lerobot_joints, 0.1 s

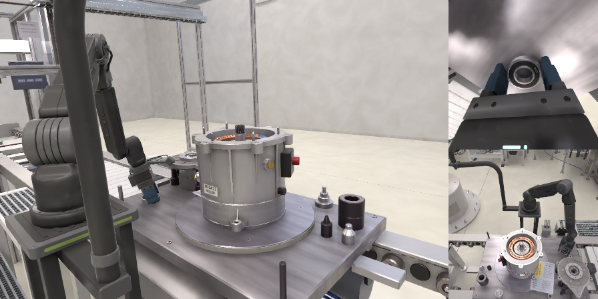R joints -50 50 113 -46 22 -54, 336 271 3, 23 -14 -96, -53 -85 0, 61. Camera -174 -612 376, 68 70 -23, 70 -71 -6
{"j1.pos": -49.8, "j2.pos": 49.5, "j3.pos": 113.2, "j4.pos": -46.3, "j5.pos": 21.5, "j6.pos": -54.3, "grip.pos": 65}

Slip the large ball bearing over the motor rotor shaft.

{"j1.pos": -50.4, "j2.pos": 43.9, "j3.pos": 114.0, "j4.pos": -38.6, "j5.pos": 25.2, "j6.pos": -62.1, "grip.pos": 54}
